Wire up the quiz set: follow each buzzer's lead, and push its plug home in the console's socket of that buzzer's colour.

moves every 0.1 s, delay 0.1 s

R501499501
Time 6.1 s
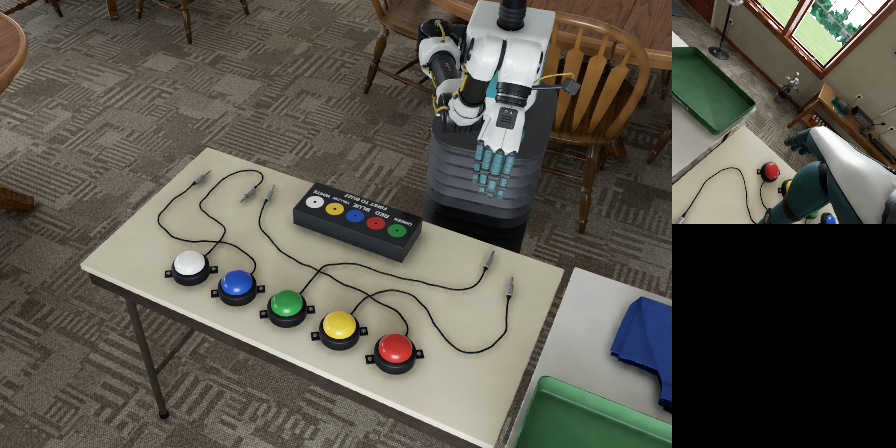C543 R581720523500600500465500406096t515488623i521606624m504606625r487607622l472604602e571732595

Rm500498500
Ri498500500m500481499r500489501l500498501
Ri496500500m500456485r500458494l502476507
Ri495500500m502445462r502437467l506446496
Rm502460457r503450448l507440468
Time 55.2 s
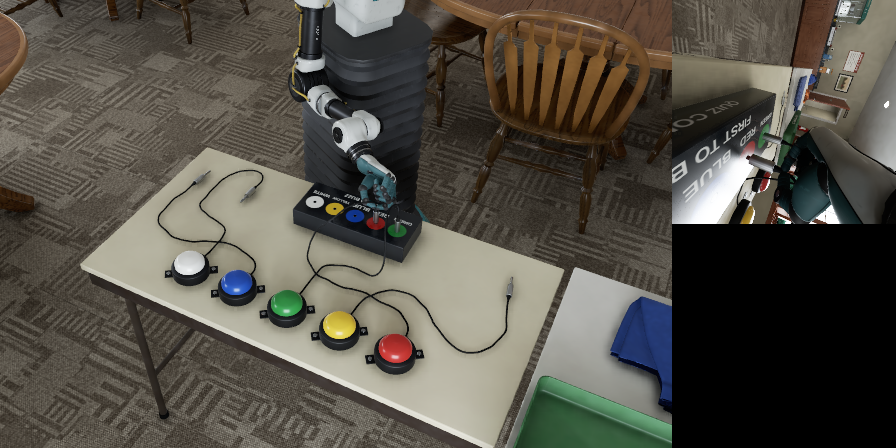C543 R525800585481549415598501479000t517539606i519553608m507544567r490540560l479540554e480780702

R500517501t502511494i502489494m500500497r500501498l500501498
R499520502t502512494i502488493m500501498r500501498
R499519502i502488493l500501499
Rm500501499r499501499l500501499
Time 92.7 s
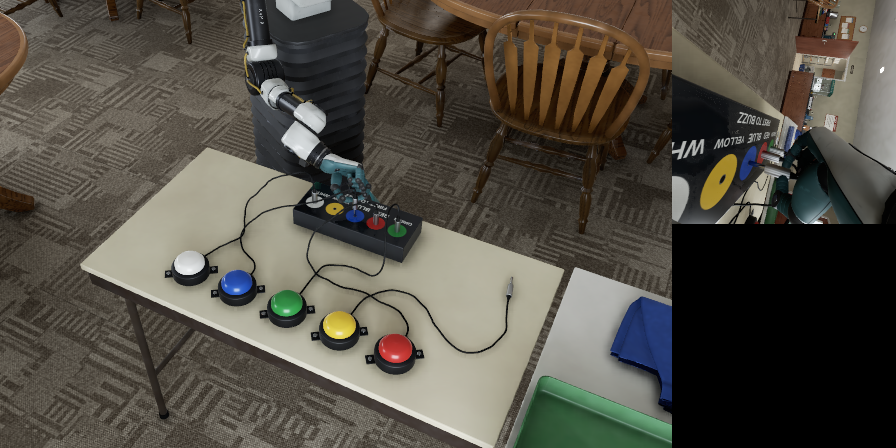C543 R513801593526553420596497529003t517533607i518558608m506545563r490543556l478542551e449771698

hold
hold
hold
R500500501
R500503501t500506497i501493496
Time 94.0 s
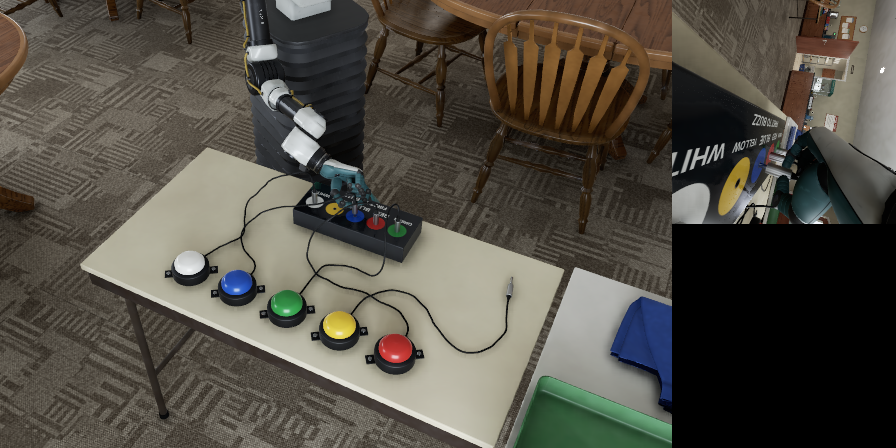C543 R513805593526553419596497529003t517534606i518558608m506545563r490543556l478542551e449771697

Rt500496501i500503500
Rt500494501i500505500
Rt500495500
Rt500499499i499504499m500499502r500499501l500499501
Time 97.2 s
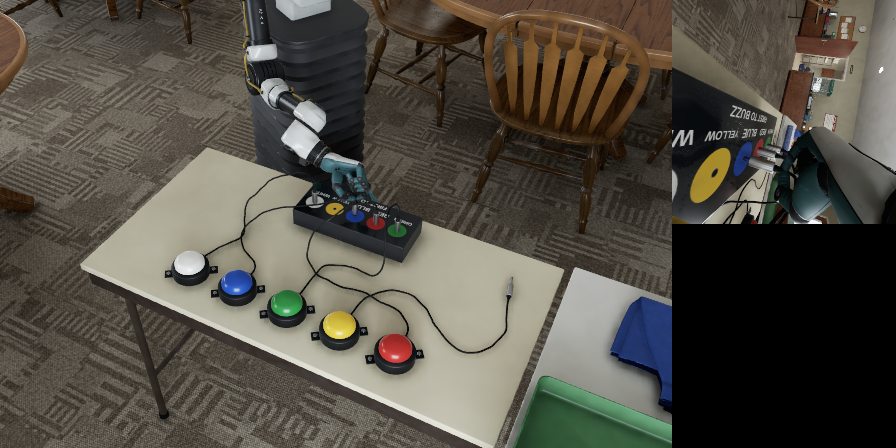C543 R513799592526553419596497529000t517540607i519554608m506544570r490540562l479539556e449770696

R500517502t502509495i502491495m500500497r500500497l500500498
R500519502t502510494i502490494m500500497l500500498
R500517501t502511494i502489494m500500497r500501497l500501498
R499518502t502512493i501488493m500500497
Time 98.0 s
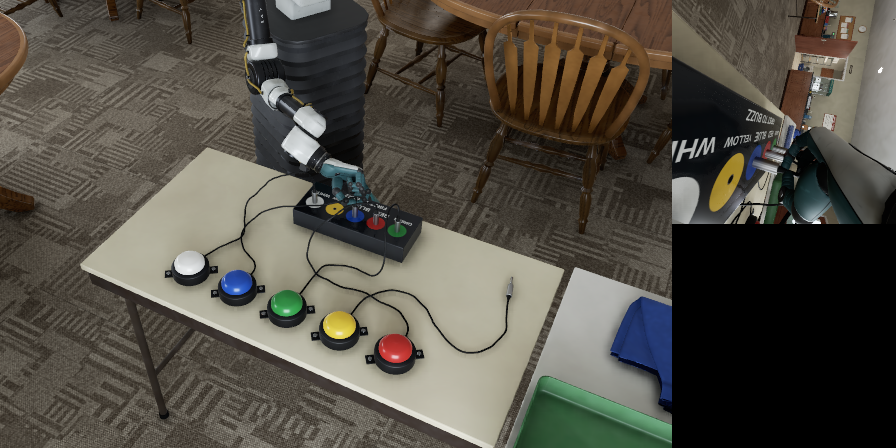C543 R513803592526552419596496529000t513541604i520555607m507545563r490541557l479541551e450770696

Rr499501499l500501499
R499510502t506509497i501489494m500500501r499501500l500501500
R500501501500500501500t505500500i500498497m500499505r500499502l501499502
R500497501500500500500t505490502i499507499m500499509r500499505l501498505
R500496501t504487504i498511500m500501507r500499509l501498507
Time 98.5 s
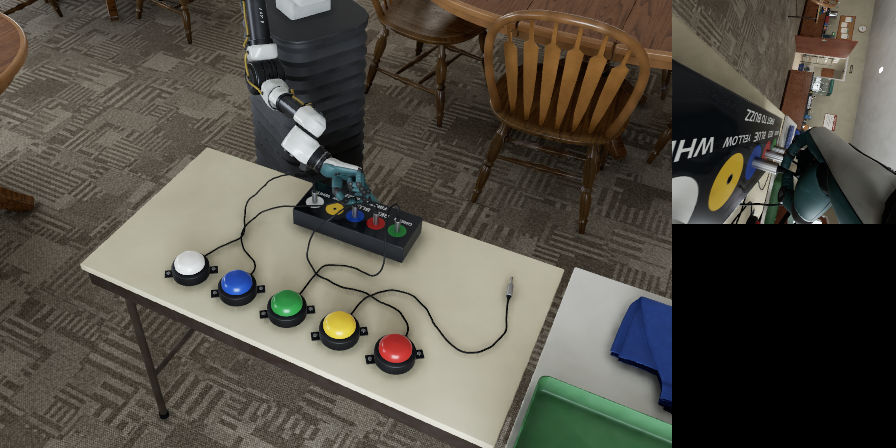C543 R513802592526553419596496529000t514540604i520556607m507544566r490541558l479541552e450770696

R501491499501499499500t503487504i498511501m500500506r500499507
R502482495503499499500t500494501i498506501m500499504l500499504
R502473487507498497500t500498499i499501500
R502466477512498495500l500500501
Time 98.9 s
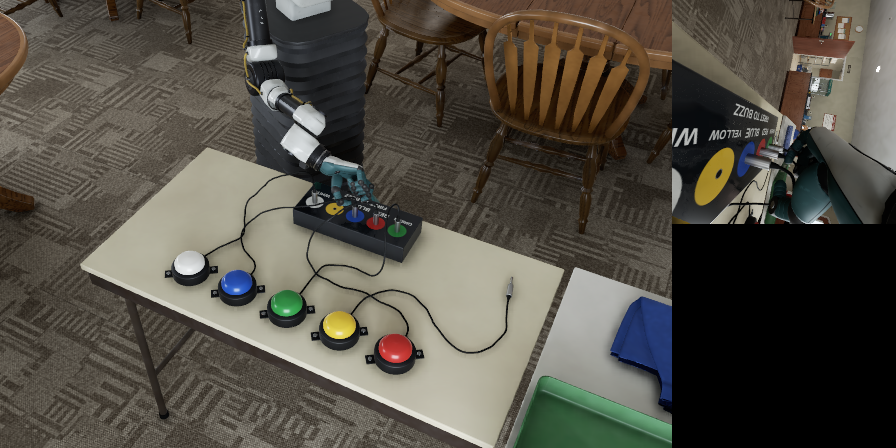C543 R513799590528555421595494529013t518528607i517567608m507543574r490540566l479539559e449770695

R499461474516497494500t499495499i500503500
R493459479517497495500t498494499
R486468497517498497500t498494499
R481479515517499500500
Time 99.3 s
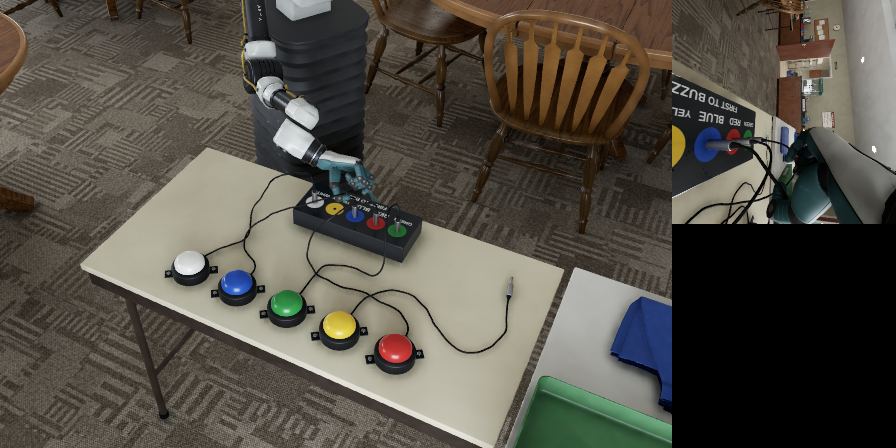C543 R512786582535568435593481530018t518524606i517569608m507543574r490540566l479539560e450760681

R479492532516501503500t497498500
R479500542514502506500
R481505546513504507500
R484504544514505506500
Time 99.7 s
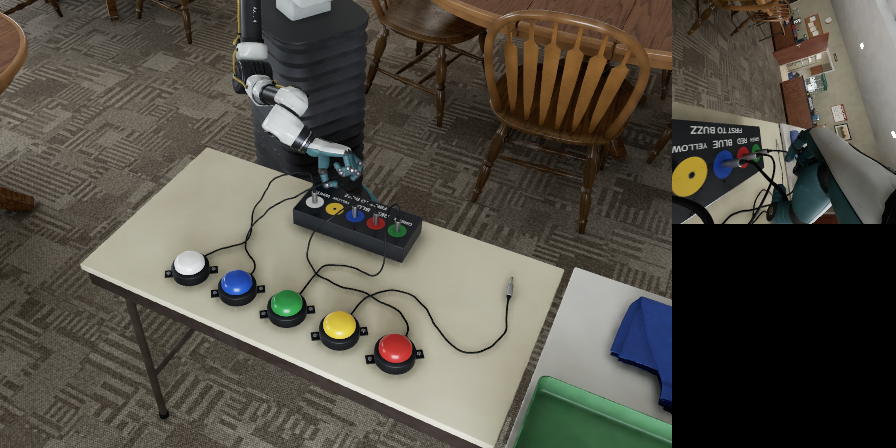C543 R505785594531581450595479524019t517522607i517570608m507543574r490540566l479539560e442762683

R488500535514506504500t498499499
R491493522513505502500
R492488512511504501500
R493487505508502500500t503497497
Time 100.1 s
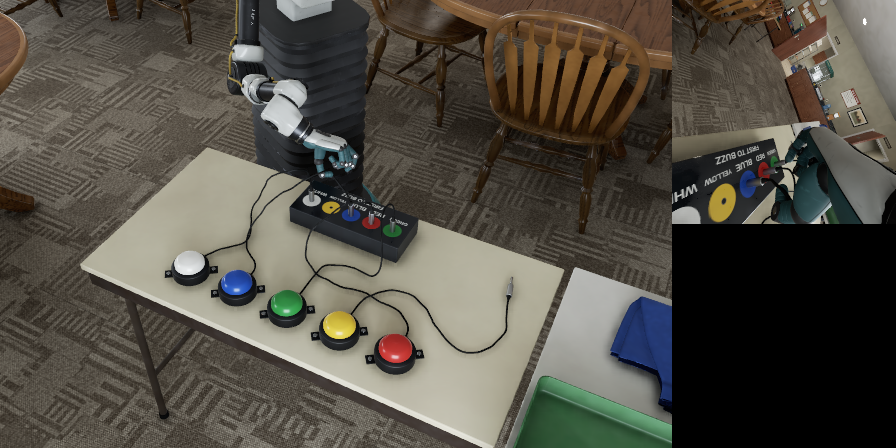C543 R502787605525590463597479514017t513524608i517570608m507543574r490540566l479539560e437766689

R495488503505502500500
Rt504498496
Rt504498496
Rt504499496
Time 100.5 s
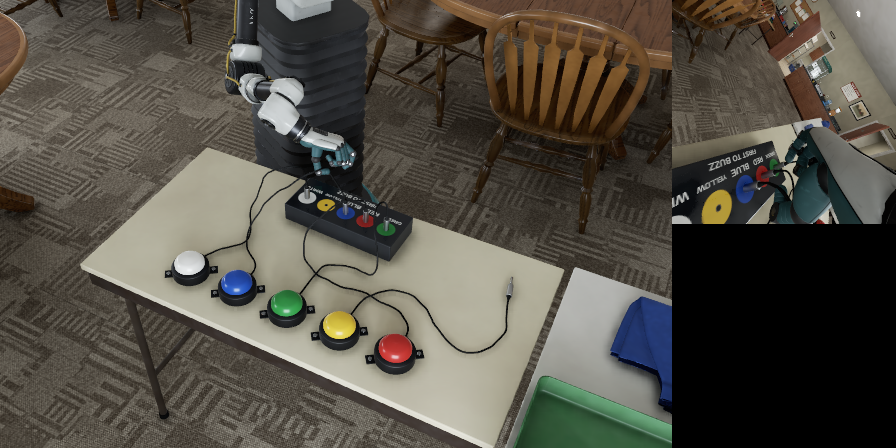C543 R501785605525592469597477510019t515523608i517570608m507543574r490540566l479539560e436765687

Rt503500496
Rt503500496
Rt503501496
hold
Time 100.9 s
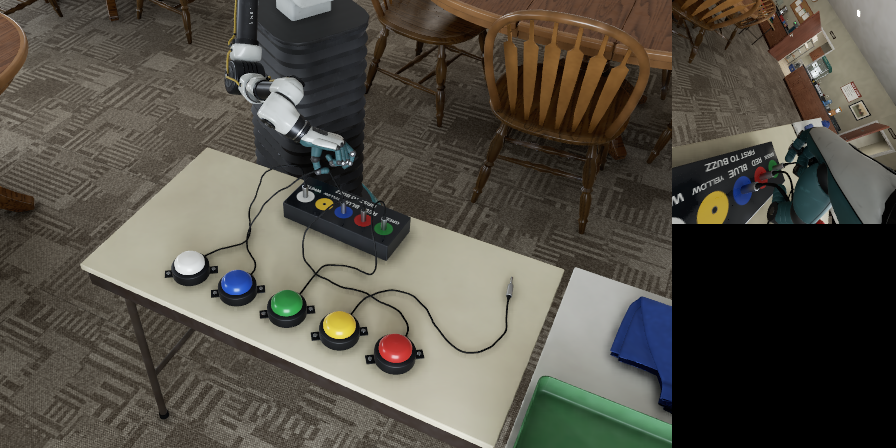C543 R500785605525592469597477510019t518522606i517570608m507543574r490540566l479539560e436765687

Rt502501496
B502501500
Rt502500497 B505502500
B509504500
B514506500
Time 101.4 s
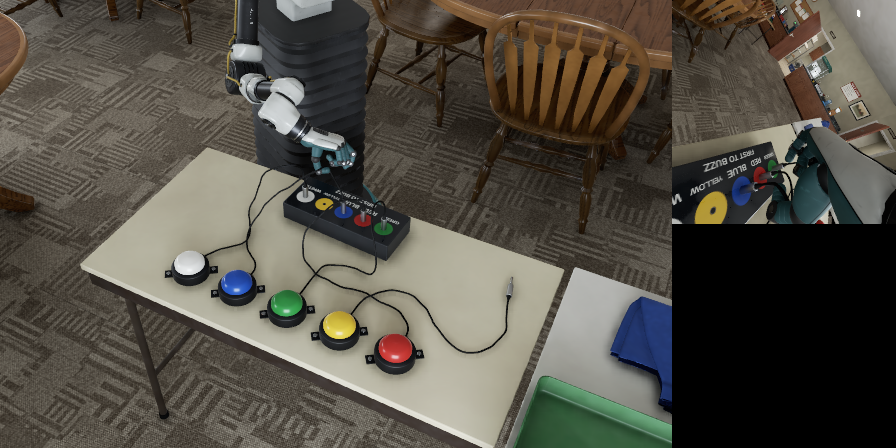C543 R501785605525592468597477510019t518523606i517570608m507543574r490540566l479539560e437765686

Rt501500498 B518508500
Rt500500499 B522510500
B526512500
Rt500500501 B530514500
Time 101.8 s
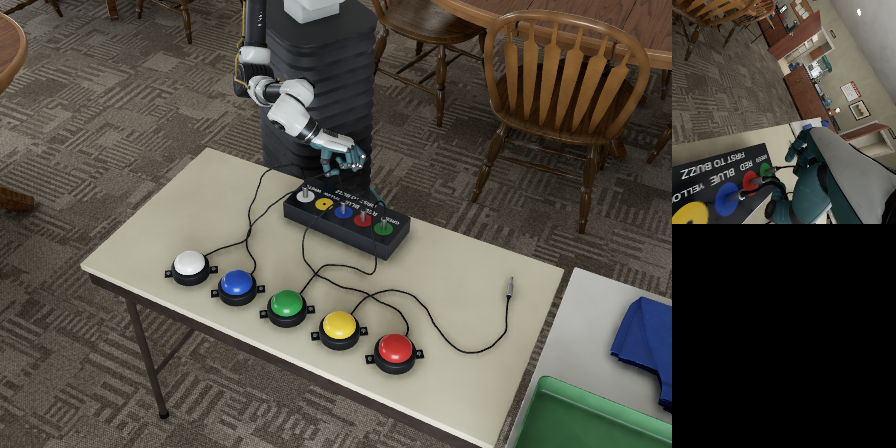C543 R508784600525592468597477510019t519523604i517570608m507543574r490540566l479539560e444764682

B533515501
Rt500500502 B536517501
B539518500
Rt499500501 B542519500
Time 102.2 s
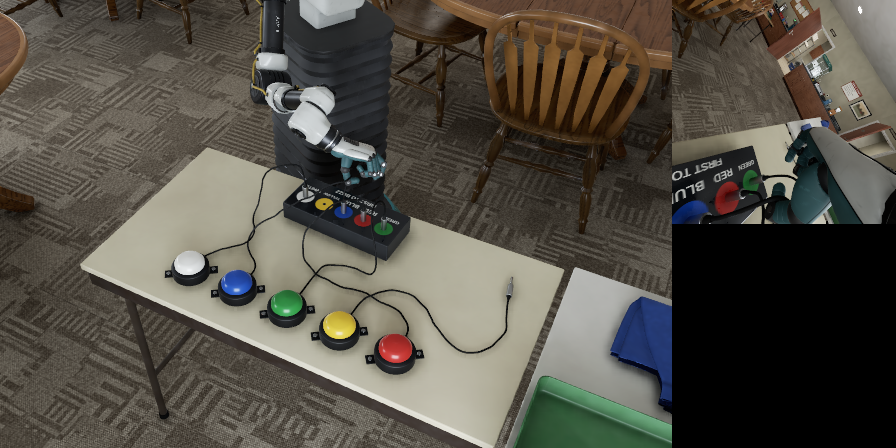C543 R521784592524592468597478510019t520523606i517570608m507543574r490540566l479539560e456765674

B545520500
Rt497501500 B547521500
Rt495502500 B549522500
Rt492503499 B551523501
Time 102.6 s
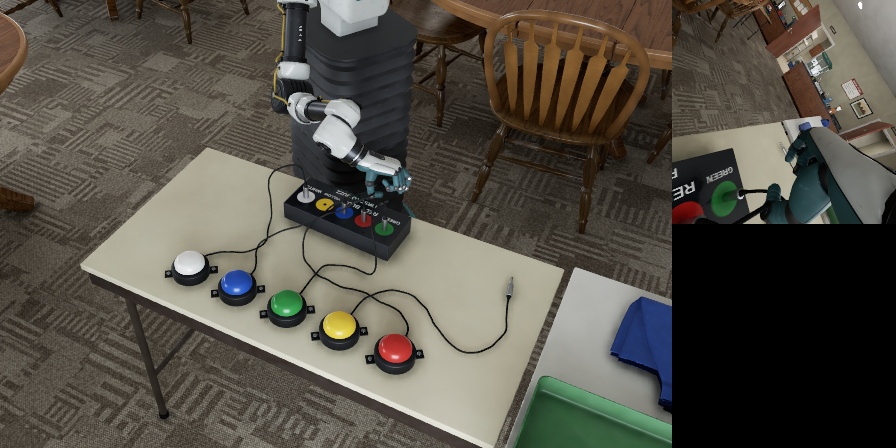C543 R536786581524592469597478509022t525519608i517570608m507543574r490540566l479539560e471765663

Rt490504499 B552524501
Rt491504498 B553525500
Rt491504498 B553525500
Rt492504498 B554525500
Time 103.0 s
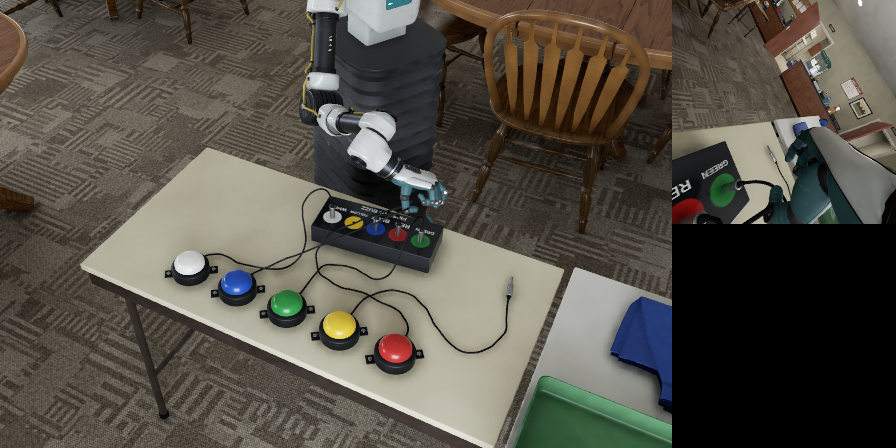C543 R557786567525592469597477509022t520520608i517570608m507543574r490540566l479539560e491765650

Rt492505498 B553524501
R512487501 B553524501
B552524502
Rt503501500 B551524499
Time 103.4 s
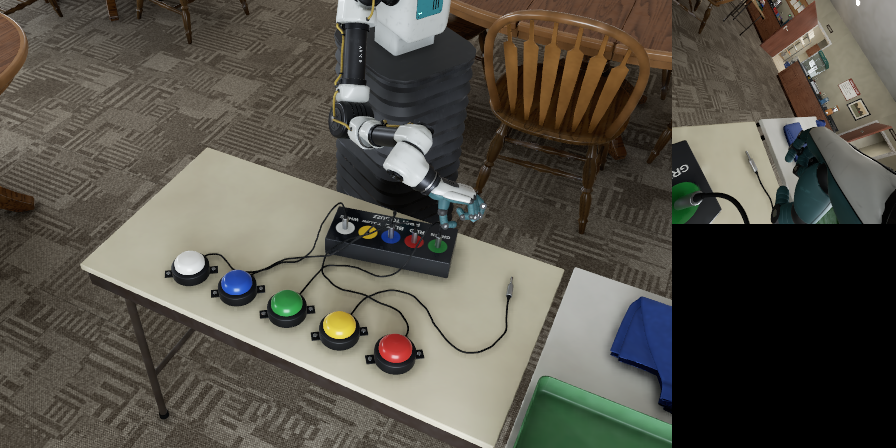C543 R578784553526591468597476510019t512523606i517570608m507543574r490540566l479539560e511765635

Rt505500500 B550523499
B548521499
Rt502500500 B546520499
B543519499
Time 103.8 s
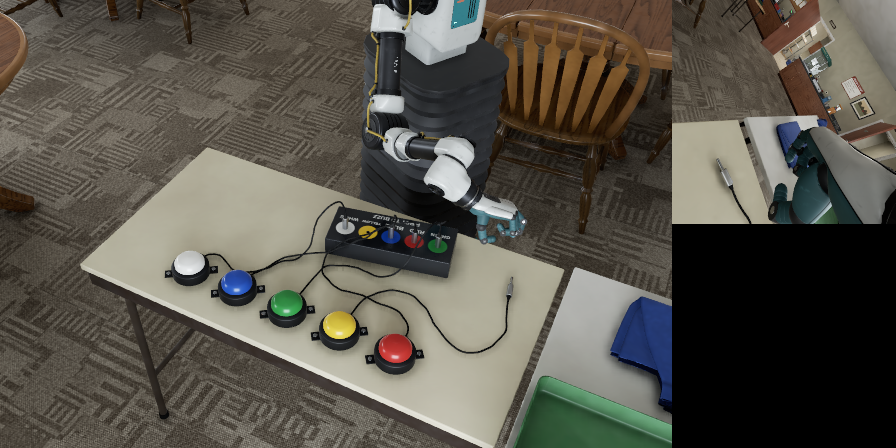C543 R597784539524592468597478510018t516524606i517570608m507543574r490540566l479539560e531764622

B541519500
B538517500
B536516500
B533515500
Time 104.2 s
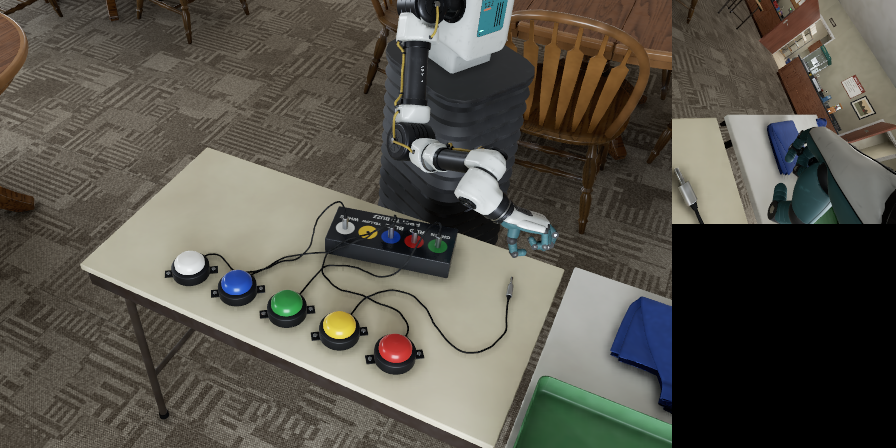C543 R612784529524592468597478510018t517524606i517570608m507543574r490540566l479539560e547765611

B529514500
B525512500
B520509500
B517507500
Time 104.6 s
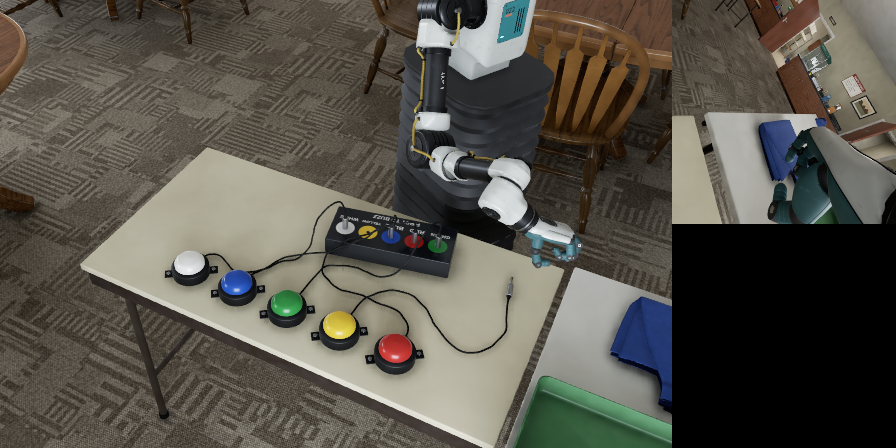C543 R623784522524592468597478510018t517524606i517570608m507543574r490540566l479539560e558765604

B513506500
B509504500
B504502500
hold
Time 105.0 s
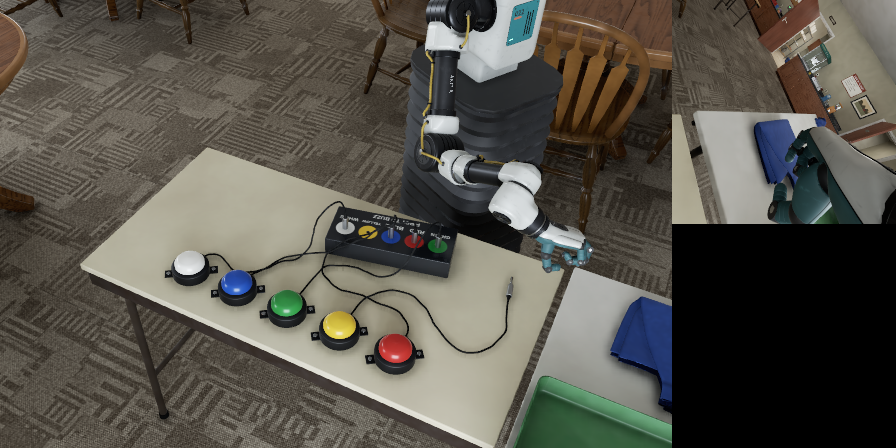C543 R627784519524592468597478510018t517524606i517570608m507543574r490540566l479539560e563765600

hold
hold
hold
hold
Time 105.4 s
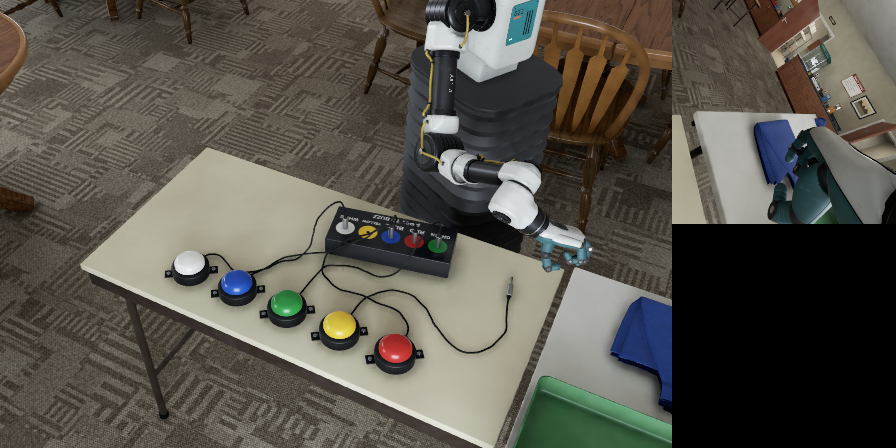C543 R627784519524592468597478510018t517524606i517570608m507543574r490540566l479539560e563765600

hold
hold
hold
R497502504503501500500
R494506506507502501500
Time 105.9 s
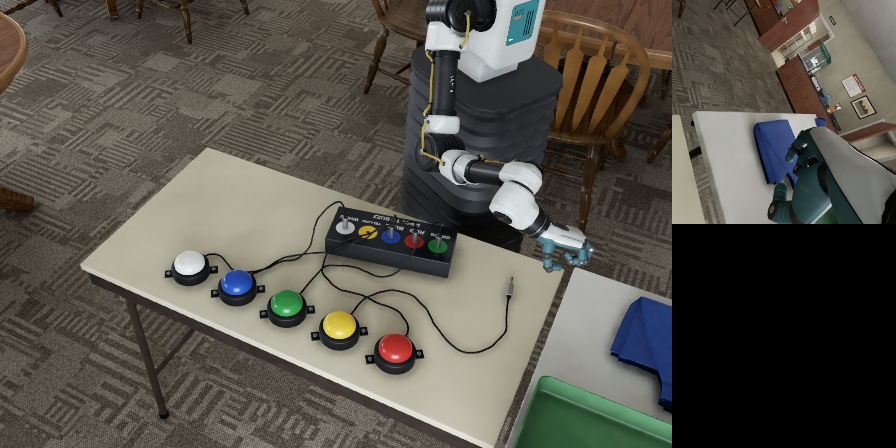C543 R627784519524592468597478510018t517524606i517570608m507543574r490540566l479539560e564764600

R490513509512503502500
R488517511516504502500
R485520513518504502500
R484521514519504503500
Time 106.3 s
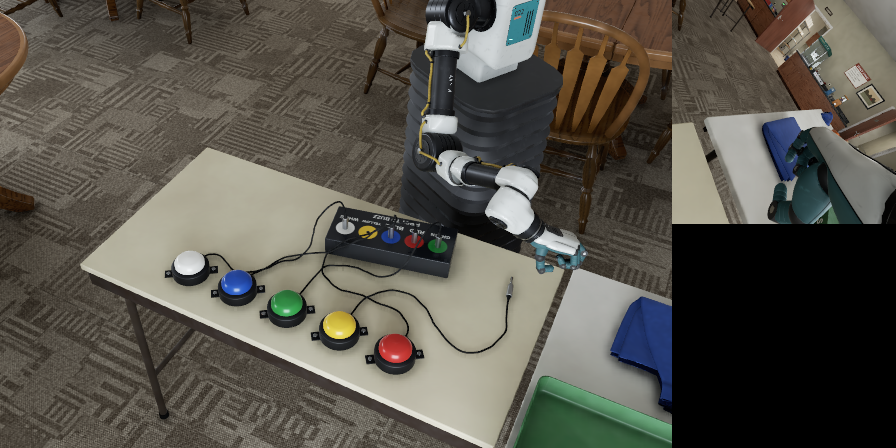C543 R624789522522596481598478503018t517524606i517570608m507543574r490540566l479539560e562764600

R484522514519504503500
R484522514519504502500
R485520513516504502500
R488516512513503502500
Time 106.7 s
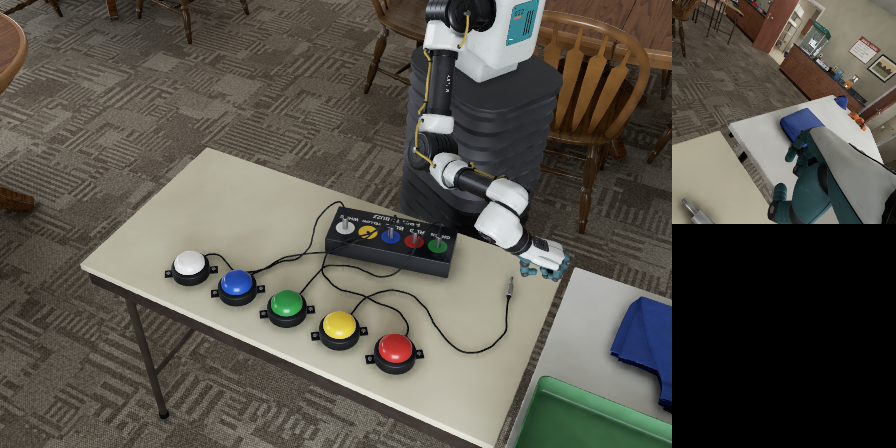C543 R617798528518598505598482493018t517524606i517570608m507543574r490540566l479539560e559763599

R491512510509502502500
R493509508506502501500
R496505505
hold
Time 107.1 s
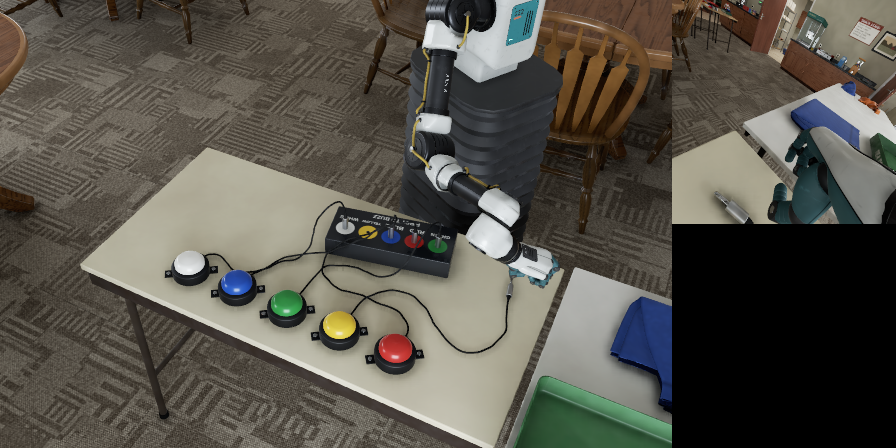C543 R613804532517597518598485487018t517524606i517570608m507543574r490540566l479539560e557763599

hold
hold
B503500501
B510500503
B517500505
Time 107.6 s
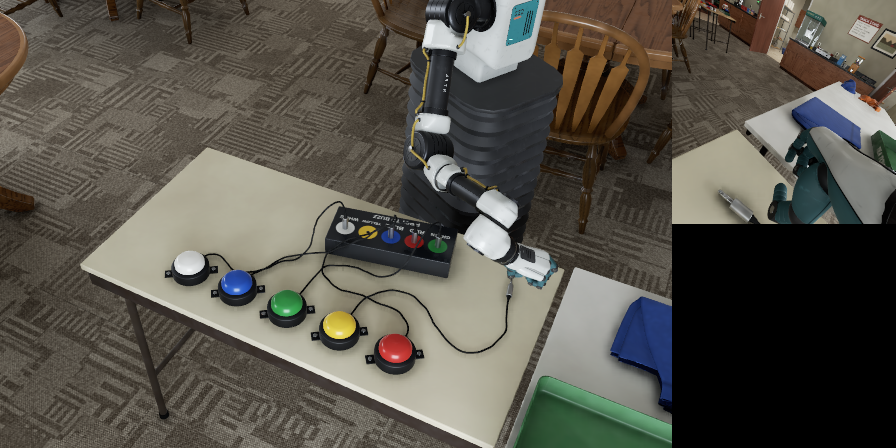C543 R613805532517597519598485486018t517524606i517570608m507543574r490540566l479539560e557763599

B518500506
B511500504
hold
hold
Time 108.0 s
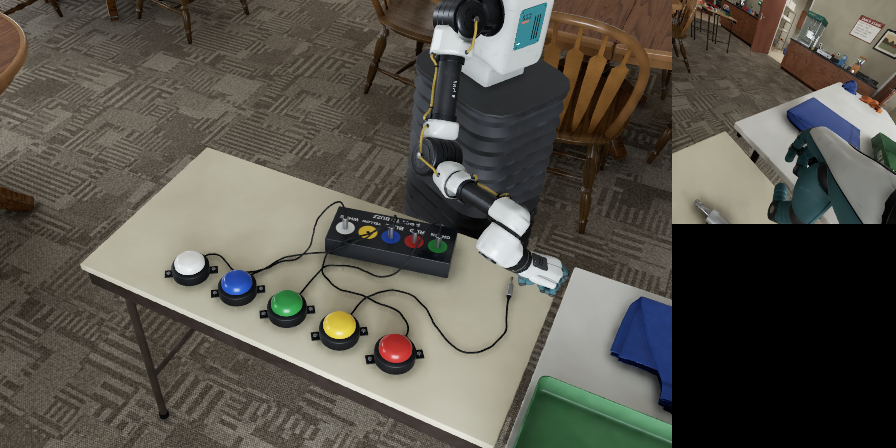C543 R619806526516597519598486488018t517524606i517570608m507543574r490540566l479539560e561763593

hold
hold
hold
hold
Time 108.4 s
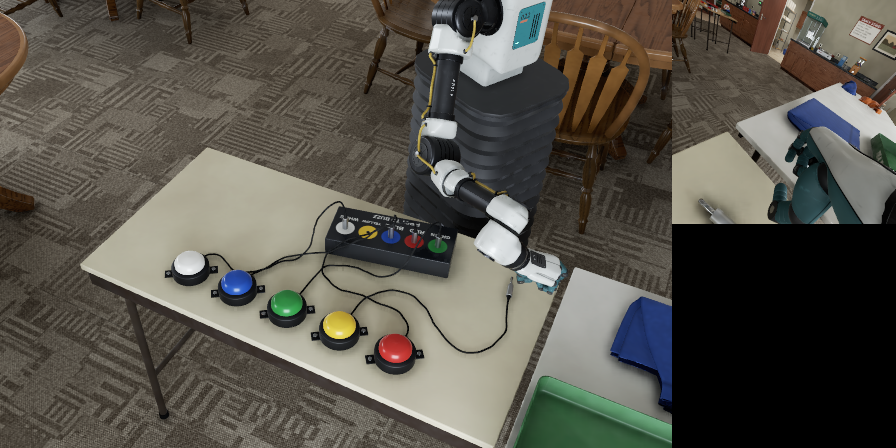C543 R617805528517597519598485488018t517524606i517570608m507543574r490540566l479539560e561763594

hold
hold
hold
R497499504503501500500
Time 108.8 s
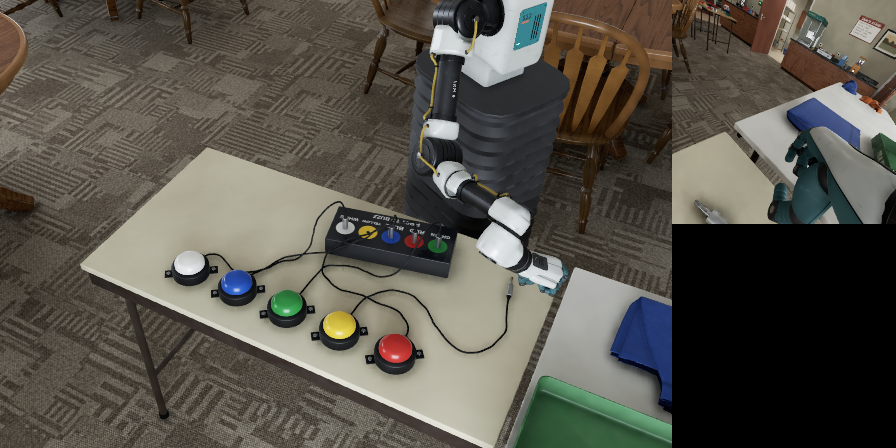C543 R618805527517597519598485488018t517524606i517570608m507543574r490540566l479539560e561763593

R494501506506502501500
R490504509510503502500
R487506512514504502500
R485508514516505502500
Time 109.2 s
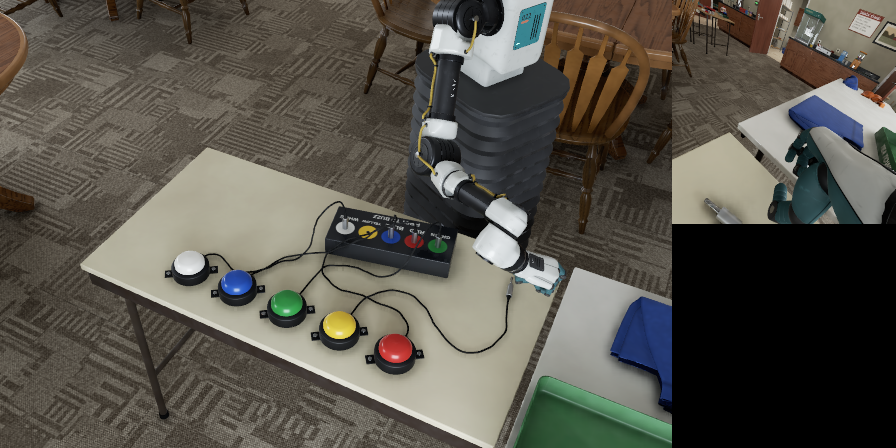C543 R616806529516595525598487485018t517524606i517570608m507543574r490540566l479539560e560763593

R484510514516506502500
R484514514515505502500
R485518513515505502500
R489520511513504501500
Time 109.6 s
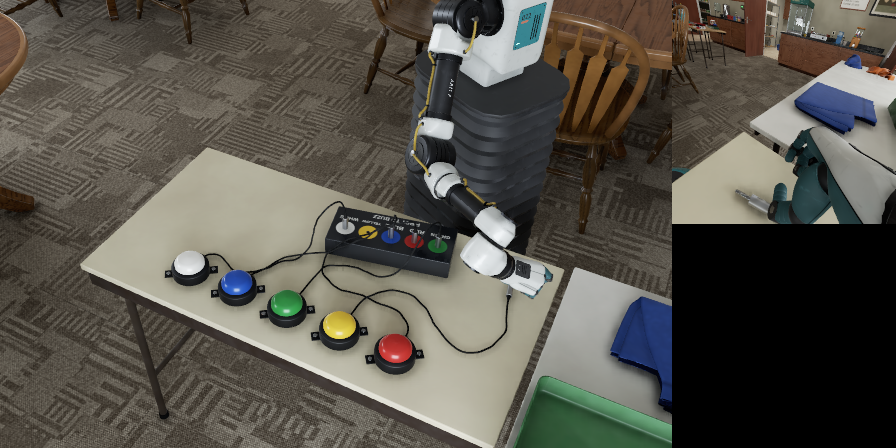C543 R610810535516588544597494476018t517524606i517570608m507543574r490540566l479539560e557762593

R492519508510503501500
R496516505506502501500
R499511503
R500505502
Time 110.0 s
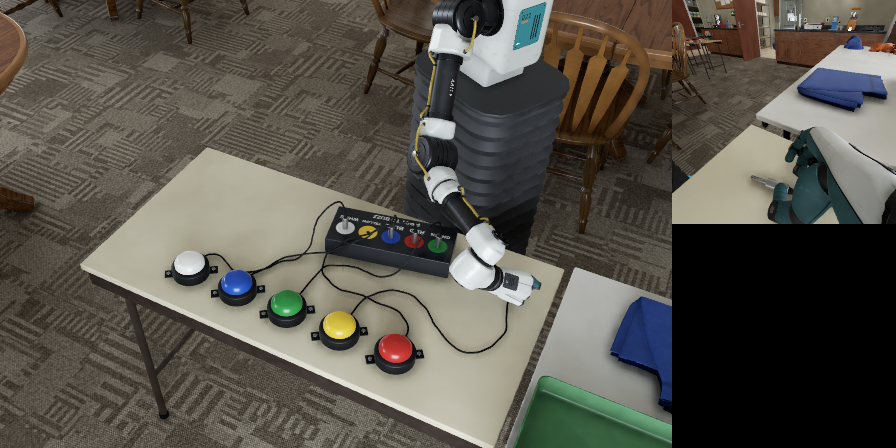C543 R606818538517581556596499471018t517524606i517570608m507543574r490540566l479539560e559762592

R500501501500500500500
hold
hold
hold
